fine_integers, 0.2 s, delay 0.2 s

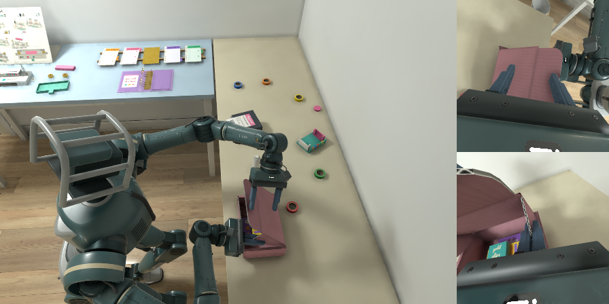R 513 -94 103, 94 -5 -35, -7 -100 -6, 2. L 523 -24 209, -18 -57 -80, -98 1 21, 66. Base. Camera 373 -520 1090, 5 64 -77, 100 -8 0
51268,-9378,10329,-25659,1530,-17885,205,52278,-2374,20887,18422,-17448,3656,6569,0,0,0

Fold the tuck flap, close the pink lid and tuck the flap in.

51372,-9437,10075,-25856,1527,-17705,0,51254,-2360,17984,18476,-17669,4012,6586,17,-24,3
